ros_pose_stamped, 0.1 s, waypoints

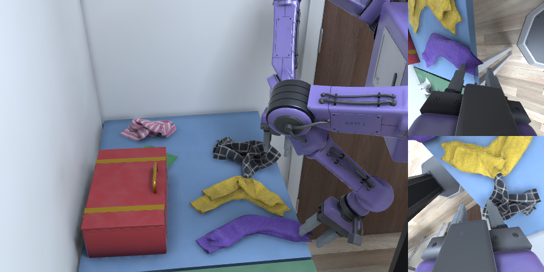R 354 -106 119, 0 -1 -100, 96 -28 0, 48. L 259 123 12, 57 -7 -82, -81 10 -57, 48. Base. Camera 435 950 890, 10 -82 -57, -99 -11 -2
right_pose: {position: {x: 0.3538, y: -0.1063, z: 0.1191}, orientation: {x: 0.800, y: 0.600, z: -0.002, w: 0.002}}
right_gripper: {position: 0.0482}
left_pose: {position: {x: 0.2592, y: 0.1234, z: 0.0118}, orientation: {x: -0.631, y: 0.715, z: -0.224, w: 0.200}}
left_gripper: {position: 0.0476}
base: {forward: 0.0000, left: 0.0000, turn_left: 0.000}

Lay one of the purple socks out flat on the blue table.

right_pose: {position: {x: 0.3539, y: -0.1063, z: 0.1190}, orientation: {x: 0.800, y: 0.600, z: -0.003, w: 0.002}}
left_pose: {position: {x: 0.2601, y: 0.1242, z: 0.0069}, orientation: {x: -0.632, y: 0.715, z: -0.224, w: 0.199}}
base: {forward: 0.0004, left: 0.0000, turn_left: 0.000}
